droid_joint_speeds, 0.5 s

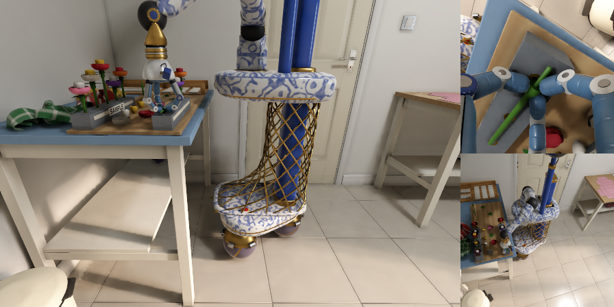R joints -83 60 -45 87 49 55 23, 368 430 862, 0 0 -100, 100 -1 0, 13, tips 0 -18 133, 10 6 133, -12 8 133. Torso joints 572. Base. Camera 167 1120 1015, -1 -92 -39, -100 1 1

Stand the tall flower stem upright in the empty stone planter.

[0.00, 0.00, 0.00, 0.00, 0.00, 0.00, 0.00, 1.00, 0.000, 0.010, -0.004, -0.007, -0.004, -0.007, 0.014, -0.008, -0.008, 0.000, 0.000, 0.000, 0.000]
